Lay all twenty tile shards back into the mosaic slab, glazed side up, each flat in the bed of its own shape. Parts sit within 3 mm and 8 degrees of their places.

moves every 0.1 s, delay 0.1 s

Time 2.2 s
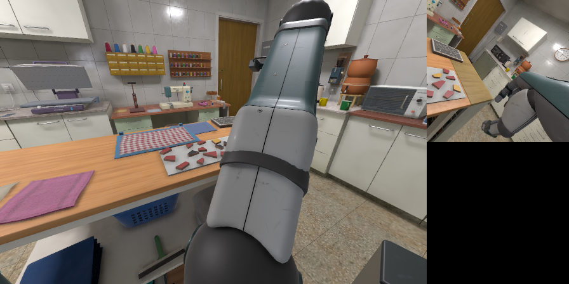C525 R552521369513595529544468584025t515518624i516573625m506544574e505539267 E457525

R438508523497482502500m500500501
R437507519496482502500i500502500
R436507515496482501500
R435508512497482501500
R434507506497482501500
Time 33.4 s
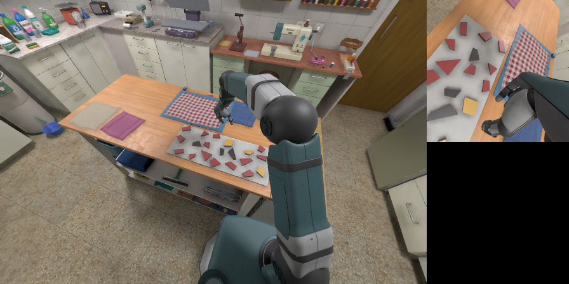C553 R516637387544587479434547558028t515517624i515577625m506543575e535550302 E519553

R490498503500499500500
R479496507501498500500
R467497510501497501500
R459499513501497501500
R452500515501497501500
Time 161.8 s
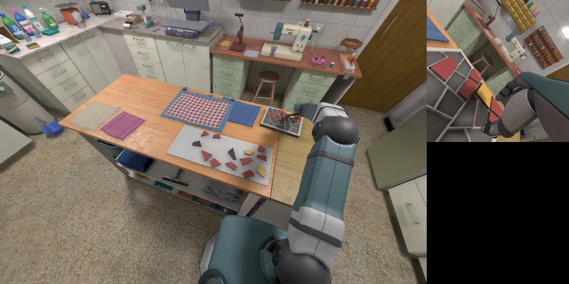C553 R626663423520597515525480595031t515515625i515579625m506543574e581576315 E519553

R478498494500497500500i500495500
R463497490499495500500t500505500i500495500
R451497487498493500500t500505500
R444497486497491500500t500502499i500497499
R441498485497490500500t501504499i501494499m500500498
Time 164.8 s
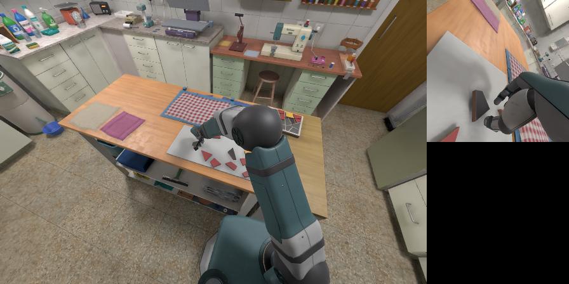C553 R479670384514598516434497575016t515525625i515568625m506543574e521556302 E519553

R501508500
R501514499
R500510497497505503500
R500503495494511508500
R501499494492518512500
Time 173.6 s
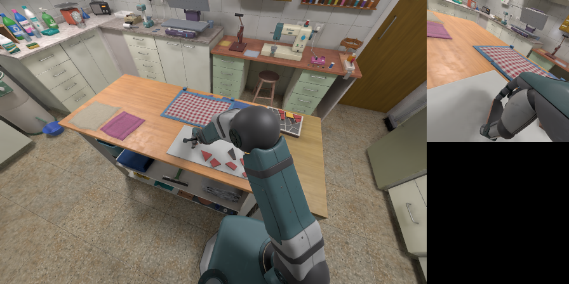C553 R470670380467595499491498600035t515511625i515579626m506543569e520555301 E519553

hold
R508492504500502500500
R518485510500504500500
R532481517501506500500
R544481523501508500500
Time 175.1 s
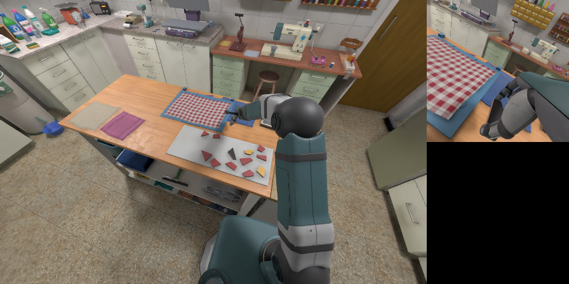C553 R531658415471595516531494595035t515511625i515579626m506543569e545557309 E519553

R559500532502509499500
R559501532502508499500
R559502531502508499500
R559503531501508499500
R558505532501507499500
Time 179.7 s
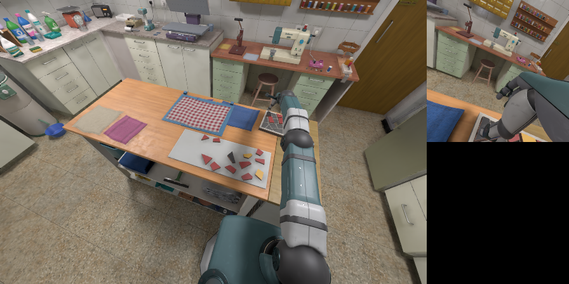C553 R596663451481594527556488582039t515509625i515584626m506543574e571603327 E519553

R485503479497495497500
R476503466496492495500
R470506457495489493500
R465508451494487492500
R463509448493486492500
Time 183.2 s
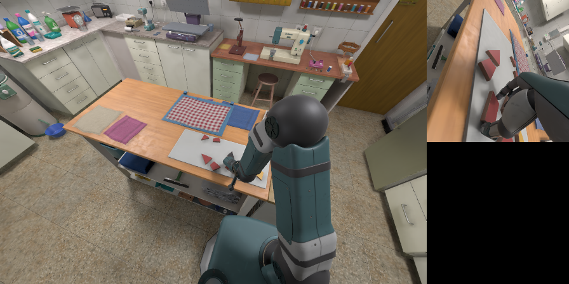C553 R524684345523595519441498581035t515513625i515582626m506543574e536547298 E519553

R498500501498503503500t500504500i500496500
R497500502496507506500t500504500i500495500
R495499503495510508500t501504500i500494500
R495499502495512509500t501500499i500498499
R495500502496511508500t501504499i500496499m500500498
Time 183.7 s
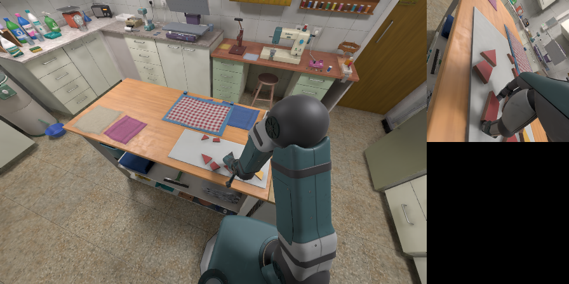C553 R522684346518598512449498586030t514516625i515578626m506543574e536546297 E519553

R497500502498508506500m500500497
R498500501499504503500m500500497
Rt500504500m500500497
Ri501496500
Rm500500498
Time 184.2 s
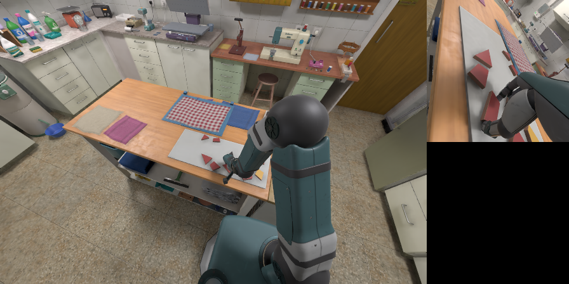C553 R520684346510599507460498592029t515516624i515577625m506543570e535546297 E519553

Rt500503500i501497500
Rt500501500i500499500m500500501
Rt500499500i499501500m500500501
Rt500497500i499503500
Rt500495500i500505500
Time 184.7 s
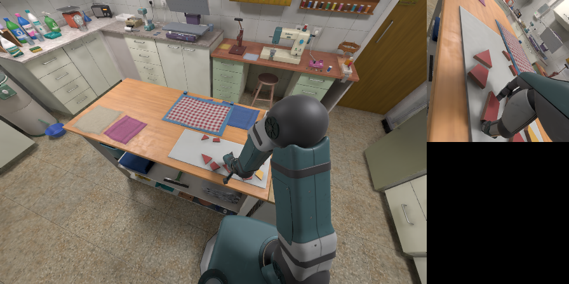C553 R520684346510599507460498592031t515515624i515578626m506543570e535546297 E519553

Rt500487500i500512500m500500502
Rt500489500m500500503
Rt500493500m500500503
Rm500500502
Rm500500502
R500498499500499499500
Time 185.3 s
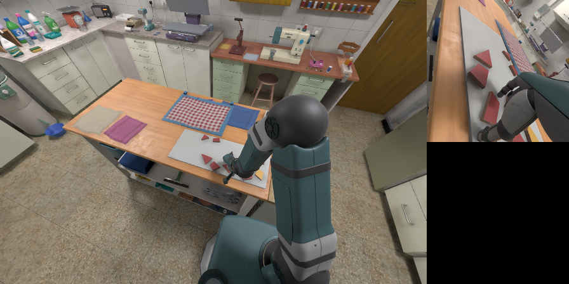C553 R520684346510599507460498592049t515503624i515590626m506543573e535546297 E519553

R499491499501495497500
R497484498504488493500
R494489497509478487500
R492498496513472482500
R492503496512475484500
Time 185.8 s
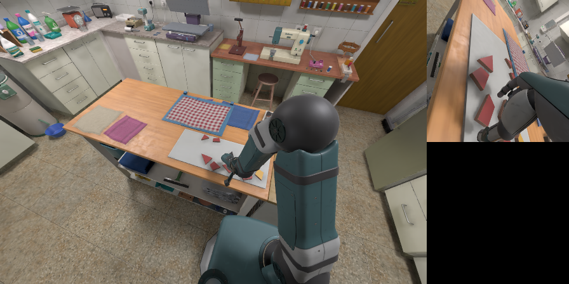C553 R519680346519597516444497583049t515503624i515591626m506543574e535544293 E519553

R494503497510483489500
R497501498506491495500
hold
R500500500
R500500500500500500500
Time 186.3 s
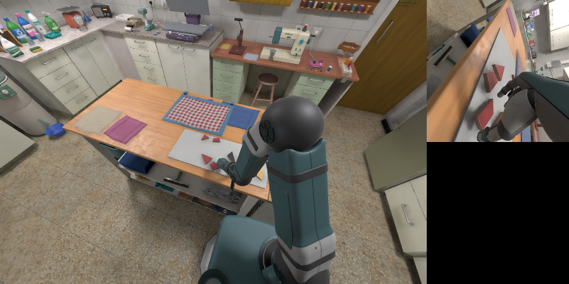C553 R517680345529589537423498564049t515503624i515591626m506543574e532545295 E519553

hold
R500500500t500504500i500497500
R500501501498503502500
R499503503496505503500t500504500i500497500
R499508502497504503500t500504500i500496500
R499512501t500504500
R500508501t500504500i500496500
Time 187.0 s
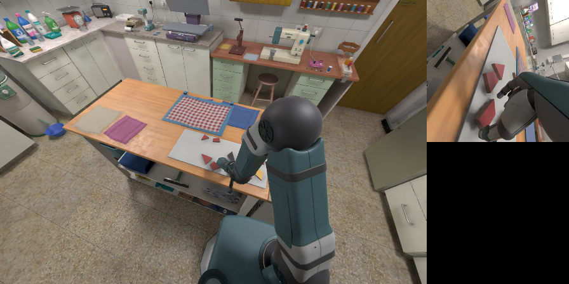C553 R517682346527591532426498567043t515507624i515587626m506543574e532547296 E519553

R500503500t500504500i500496500
Ri500496500
Rt501501500i501498500
Rt501502500i501498500m500500497
R500498500t501504500i501497500
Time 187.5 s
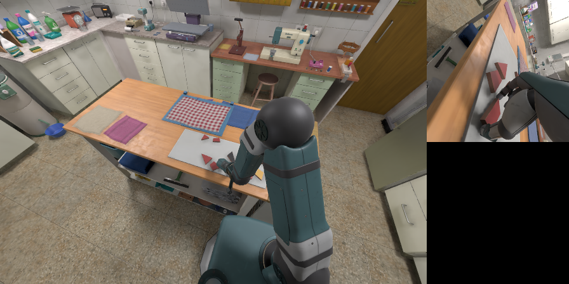C553 R517684346527591532426498568038t515510624i515583626m506543574e531548298 E519553

R500491500i500497500m500500497
R500485500m500500497
R500488499t500504500i500496500
Rt500503500i500496500m500500498
Rt500504500i500495500m500500505
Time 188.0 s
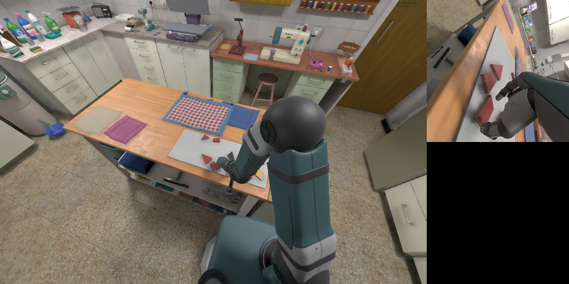C553 R517680346527591532426498568033t515514624i515580626m506543569e532545294 E519553

Rt500504500i500495500
Rt500504500i500494500
Rt500504500i500494500
Rt500504500i500494500
Rt500498500i500504500
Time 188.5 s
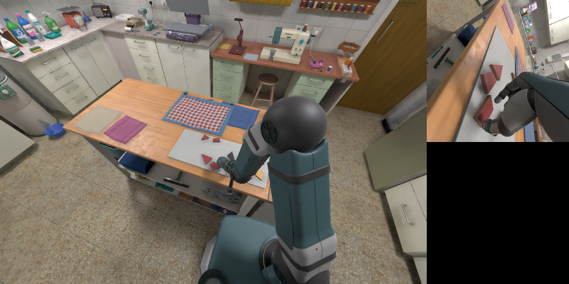C553 R517680346527591532426498568024t516519625i516572626m506543574e532545294 E519553

Rt500484500i500519500
Rt500482500i500521500
R500501500
hold
hold
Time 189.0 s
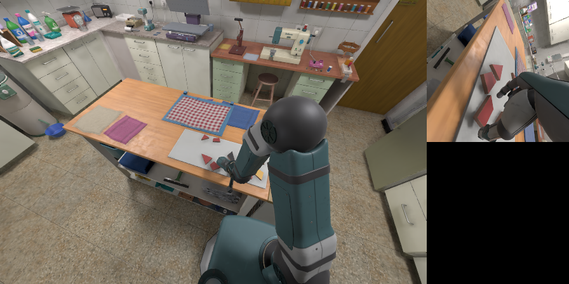C553 R517680346527591532426498568044t515506625i515588626m506543574e532545294 E519553

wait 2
R500501500t500504500i500497500
R498502499500499500500
R496503499500498499500i499497500
R496503499t500502500i500498500m500500499
R496504499501498500500m499500500
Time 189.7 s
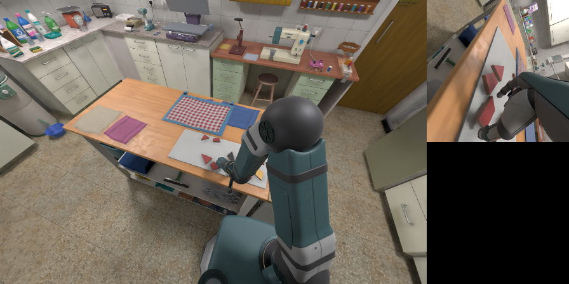C553 R516681345527591532425499566045t516506625i515588626m506543574e532546295 E519553

R497505499t499503500i500498500m500500499
R499505499t500499500i500501500m500500501
R500505500t500503500i500498500m500500499
R500505500t500499500i500500499m500500501
R500503500
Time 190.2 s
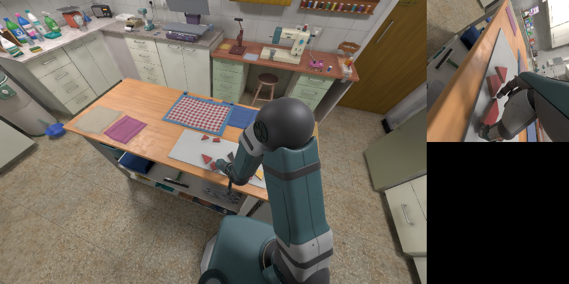C553 R515683345527590534424498565042t515508625i515587626m506543574e530548297 E519553

Ri500501500
hold
hold
Rt500504500i500495500
hold
Ri500495500
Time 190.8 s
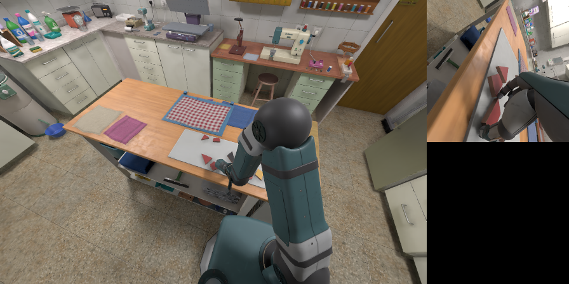C553 R515684345527590534424498565040t515509625i515584625m506543575e530549298 E519553

Rt500499500i500495500
Rt500502500i500497500m500500499
Rt500504500i500497500m500500497
Ri500497500
Rt500504500i500496500m500500497
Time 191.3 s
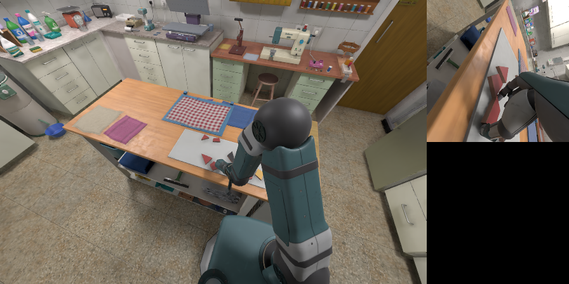C553 R515684345527590534424498565036t515510625i515580625m506543574e530549298 E519553

R500498500t500504500m500500497
R500490500t501504500i500496500m500500497
R500485500t501505500
R500489500
R500496500
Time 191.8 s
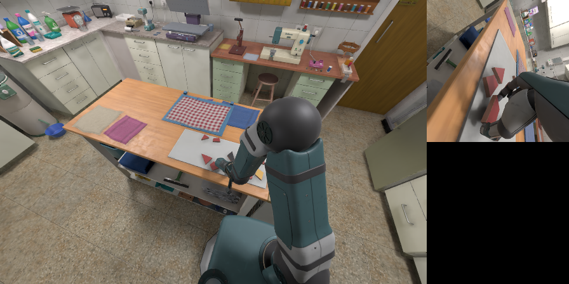C553 R515680345527590534424498565034t515512625i515578626m506544569e531546295 E519553

hold
hold
R501508500
R501515500
R500512501
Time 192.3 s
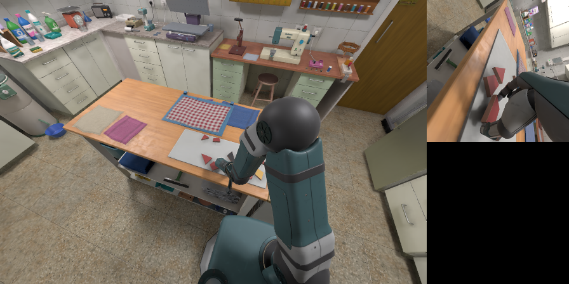C553 R515682345527590534424498565034t515512625i515578626m506543569e531546295 E519553

R500504500
hold
hold
R500500500499500500500t500503500
R500500500t500501500i500499500
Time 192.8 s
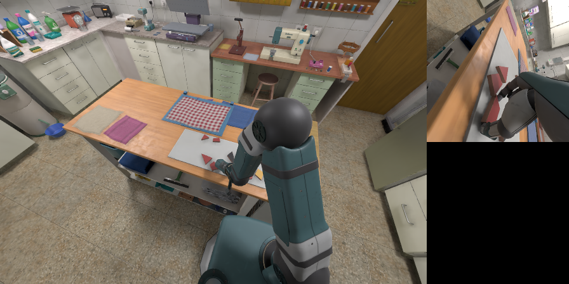C553 R515684345527590533424498565033t515512625i515578626m506543569e530548298 E519553

Rt500499500i500501500
Rt500497500i500503500
Rt500495500i500505500
Rt500494500i500508500m500500503
Rt500497500i500506500m500500504
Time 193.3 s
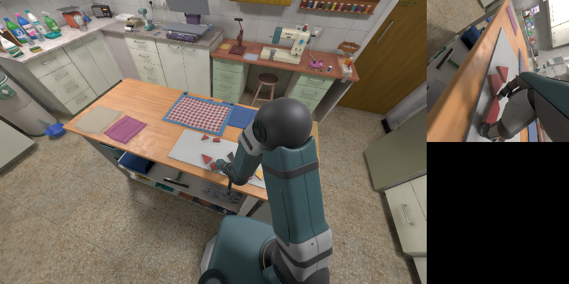C553 R515684345527591533424499565039t515509625i515583626m506543569e530548298 E519553

Ri500503500m500500504
R500498500
R500492500m500500502
R500487500
R500490500
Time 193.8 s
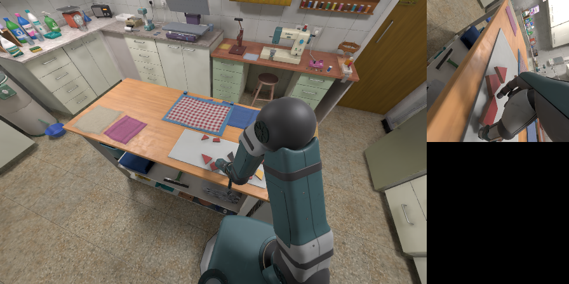C553 R515682345527591533424499565044t515506625i515587626m506543574e530547296 E519553

hold
hold
hold
R503500502498504502500t500503500i500497500
R505502504497507504500
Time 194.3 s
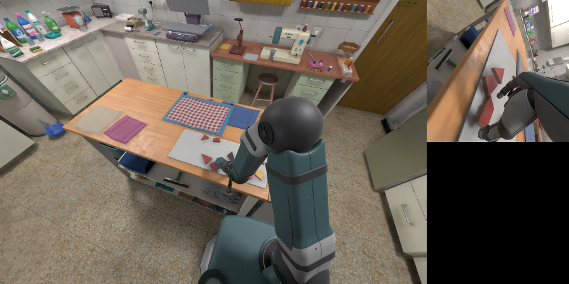C553 R515680345527591532425499566044t515506625i515587626m506543574e531545294 E519553

R504508504497506503500
R503512502498503502500t500503500i500497500
R501509501i500497500
Ri500497500
R501500500500500500500t500503500i500496500
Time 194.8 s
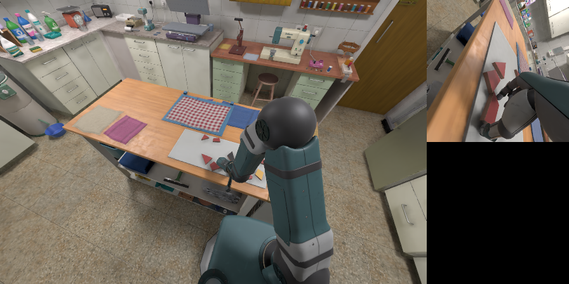C553 R516684346525593527430498571037t515510625i515582626m506543574e531548298 E519553

Ri500496500
Rt500503500i500495500
R500500500500501501500t500503500i500494500
R502500501498505503500t500504500i500494500
R504499502495510506500t501499500i500498500
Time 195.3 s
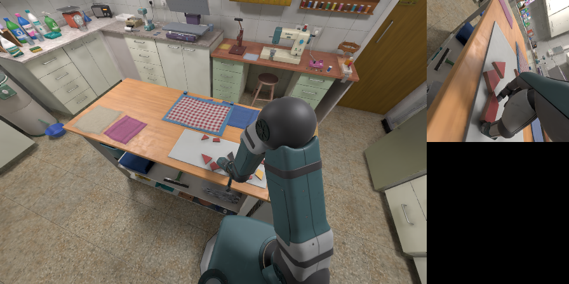C553 R516684346525593527430498572031t514513625i515576626m506543574e531548298 E519553

R506499502493515509500t501503500i500495499m500500499
R507499502492518511500i501495499m500500497
R507500502494516509500t501506499i501495499
R505500501496511507500m500500497
R503500500498506504500t500505499m500500497
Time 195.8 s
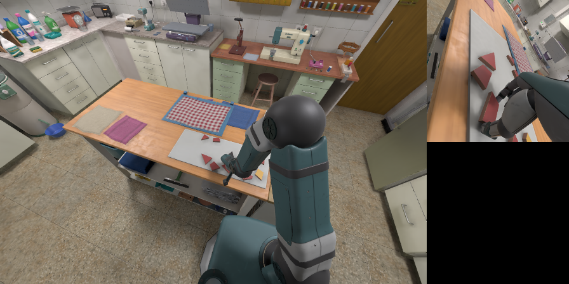C553 R519684347514599509453498588030t515514624i515574625m506543572e534547297 E519553

hold
hold
hold
Rt500502500i500498500
Rt501500500i500501500
Rt500498500i500502500
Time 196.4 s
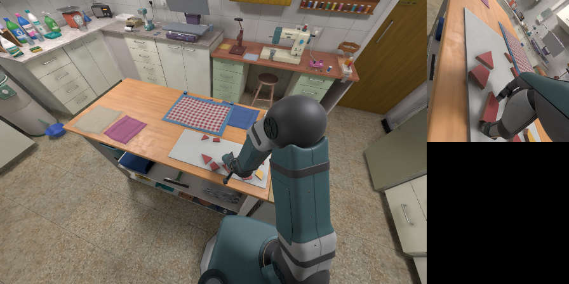C553 R519684347512599508456498590030t515514624i515574626m506543569e535547297 E519553

Rt500496500i500504500
Rt500489500i500512500m500500502
Ri500514500m500500503
Rt500494500m500500504
hold
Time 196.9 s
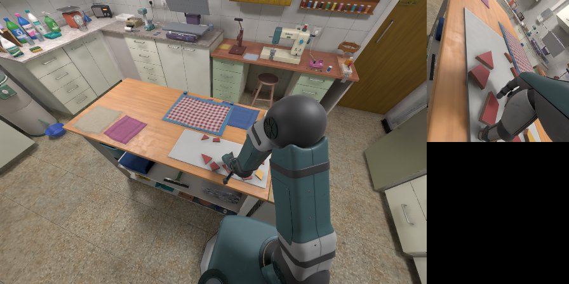C553 R519684347512599508456498590047t515504624i515588626m506543571e535547297 E519553

Rm500500502
hold
R499495500501497498500
R498486499502493496500
R496486498505486491500
R493494496510477486500
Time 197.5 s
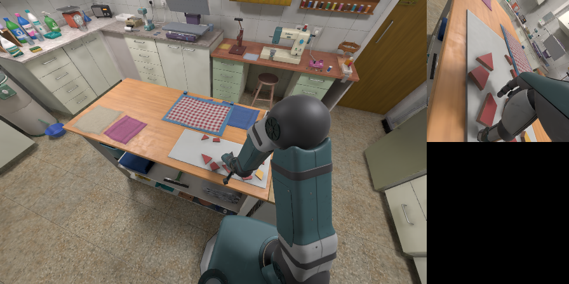C553 R519681347515598510452498588049t515503624i515590626m506543574e535545295 E519553

R492501496512475485500
R494503497511481488500
R496502497507488493500
R498500498503495497500
hold
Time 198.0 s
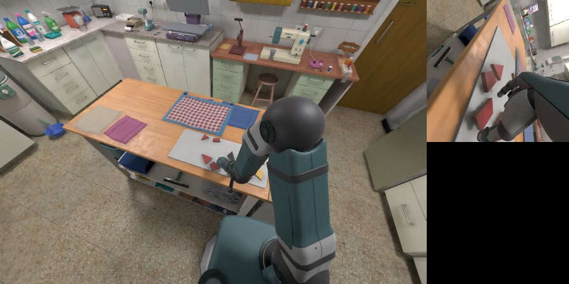C553 R517680346528590535424499565049t515503624i515590626m506543574e532545295 E519553

R500500500
hold
R500501500499501501500t500506500i500496500
R499502500498503502500
R499506500497504503500t500505500i500496500
R499510500t500505500i500496500
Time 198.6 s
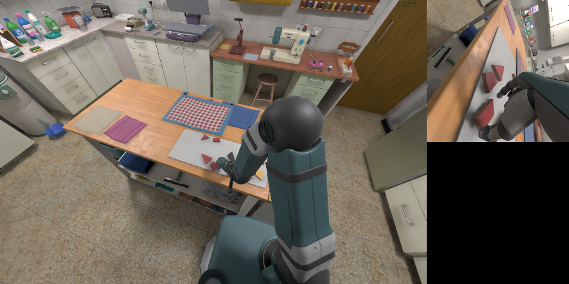C553 R516681346527590533425498567043t515508624i515587626m506543574e532546295 E519553

R500510500t500504500i500496500
R500506500t500504500i500496500
Rt501500500i500499500
Rt500503500i500497500m500500499
Rt500504500i500497500m500500497
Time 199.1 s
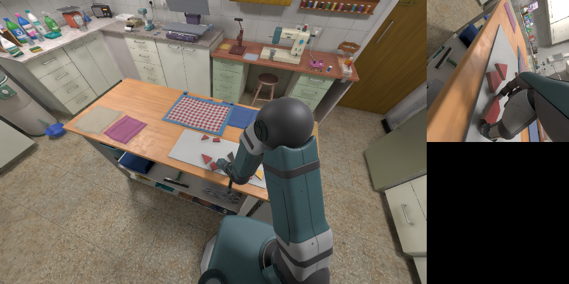C553 R516684346527591531426498568037t515511624i515583626m506543574e531548298 E519553

Ri500496500
R500495500t501504500i500496500m500500497
R500487500t501504500m500500497
R500485500t500504500i500496500
Rt500504500i500496500
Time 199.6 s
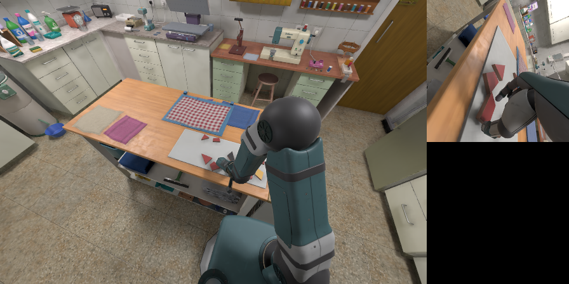C553 R516681346527591531426498568029t515516624i515578626m506543569e532546296 E519553

R500498500t500504500
Rt500504500i500494500m500500506
Rt500504500i500494500
Rt500504500i500494500
Rt500504500i500494500
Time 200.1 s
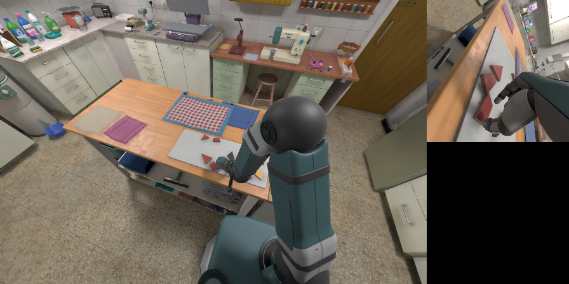C553 R516680346527591531426498568020t515522624i515570626m506543574e532545294 E519553

Rt500504500i500494500
Rt500504500i500494500
Rt500488500i500515500
Rt500477500i500527500
R500501500
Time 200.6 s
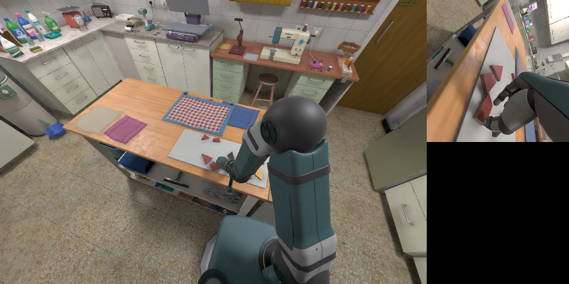C553 R516680346527591531426498568023t515520625i515572626m506543574e532545294 E519553

hold
R500501500
hold
hold
hold
R500501501498503502500t500505500i500497500
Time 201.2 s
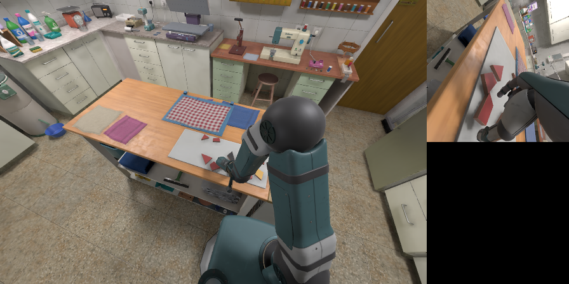C553 R516680346527591531426498568049t516503624i515591626m506543574e532545294 E519553

R500503502496505504500
R500508502497505503500t500505500i500497500
R500512500t500503500i500497500
R500508500500501501500i500497500
Rt499500500i500502500
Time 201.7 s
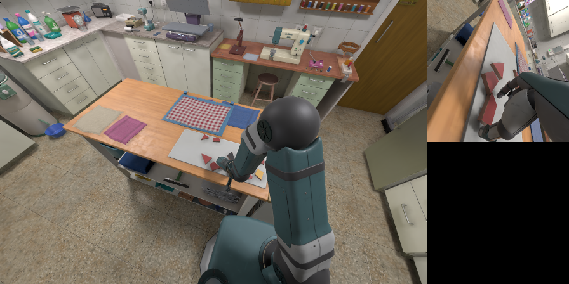C553 R516683346525593526431498572042t516508624i516587626m506543574e531547297 E519553

R500500500500500500500t500504500i500498500m500500498
Rm500500497
Rm500500497
Rt500503500i500498500m500500497
Rt500503500i500497500m500500497
Rt500503500
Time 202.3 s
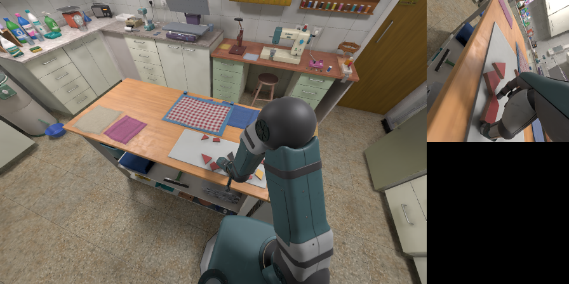C553 R516684346525593526431498572036t515512624i516583626m506543570e531548298 E519553

Rt501503500i500497500
Rt501504500i500497500m500500499
Ri500497500
Rt500504500i500497500
Rt500504499i500497499
Rt500505499i500497499
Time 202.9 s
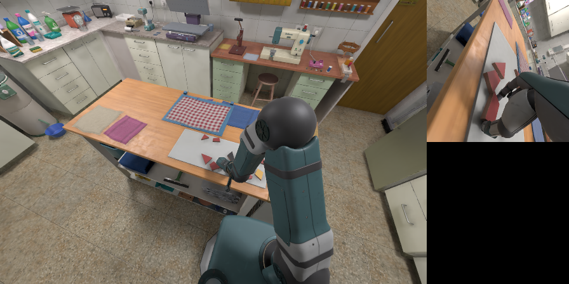C553 R516684346525593526431498572030t515516624i516579626m506543568e531548298 E519553

R502500501498503502500t500504500i500496500
R504499502496508505500i500496500
R506499502494513508500
R507499503493517510500
R507500503493517510500
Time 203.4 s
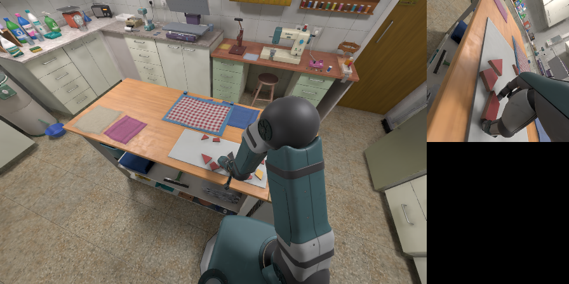C553 R517684347521596518440498580029t515517624i515579626m506543568e533547297 E519553

R506500502495514508500
R504500501497508505500
hold
hold
Rt500503500i500498500
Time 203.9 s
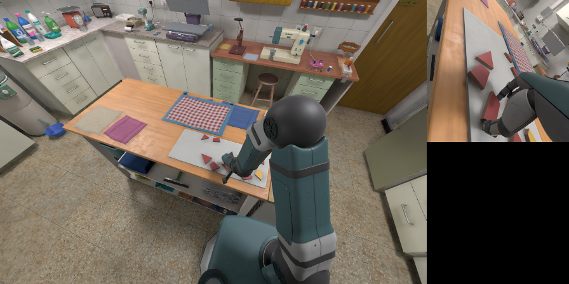C553 R519684347511599507457498590029t515517625i515579626m506543568e535547297 E519553

Rt500501500i500499500
Rt500499500i500501500
Rt500496500i500503500
Rt500493500i500505500
Rt500485500i500512500m500500503
Rt500489500i500509500m500500504
Rm500500504
R500497500501499500500m500500503
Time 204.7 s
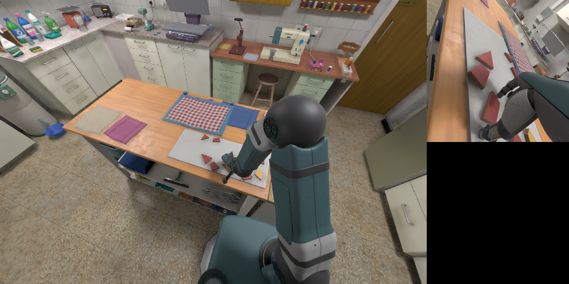C553 R519684347511599507457498590047t514504625i515590626m506543571e535547297 E519553

R499490499502495497500
R497485498504489493500
R494490497508481488500m500500501
R492499496511475485500
R493502497511478486500
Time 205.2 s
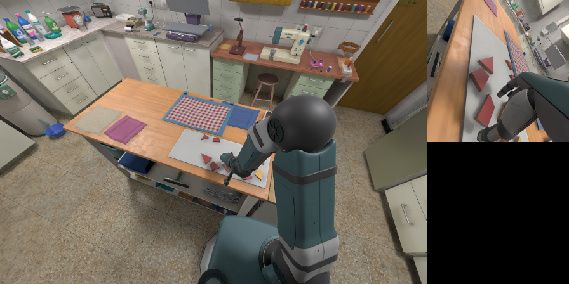C553 R518680347520597517442497582049t515503625i515591626m506543574e534544294 E519553

R495502497509485491500
R498501497505493496500
R499501499501498499500
hold
R500500500500500500500
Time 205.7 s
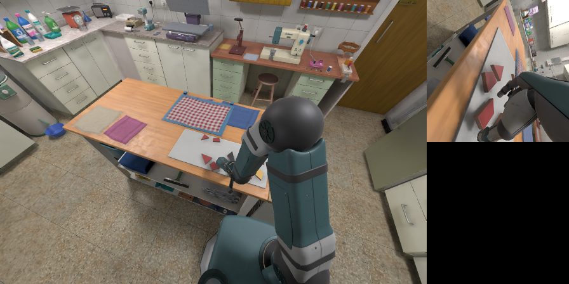C553 R516680346528590535424498565049t514503625i515591626m506543574e532546295 E519553

Rt501504500i500496500
R499501502498502502500
R498504504497504503500t500504500i500496500
R499509503497503502500t500504500i500496500
R500511501t500504500i500496500
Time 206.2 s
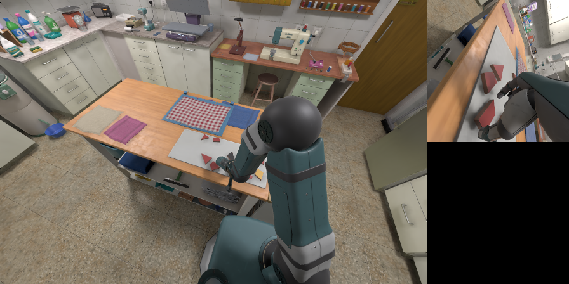C553 R516682347527591531427498568043t515507625i515586626m506543574e532546296 E519553

R500507500i500496500
Rt500503500i500496500
Rt500499500i500495500
Rt500502500i500497500m500500499
Rt500504500i500497500m500500497
